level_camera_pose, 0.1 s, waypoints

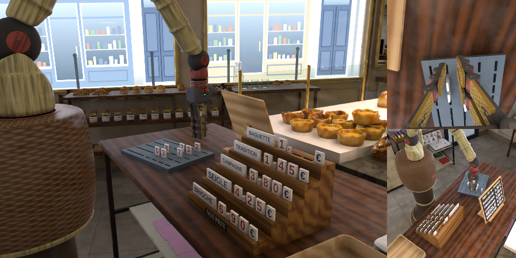R 18 344 1260, 1 100 0, -75 1 -66, 21. Base. Camera 473, -1 25 97, 100 2 0
R504586565501600500425501434021 B500500500

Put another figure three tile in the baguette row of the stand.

R494596582501600501424501435020
